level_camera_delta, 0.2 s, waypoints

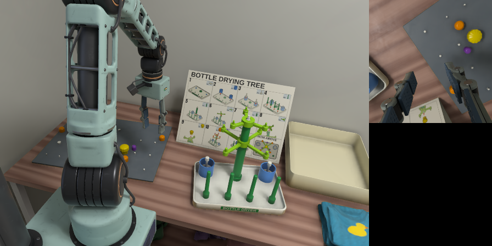R -78 575 814, 1 100 -1, -89 2 45, 52. Base. Camera 747, 3 57 82, 100 -5 0

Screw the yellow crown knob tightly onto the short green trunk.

R458530511501493501500 B500500500
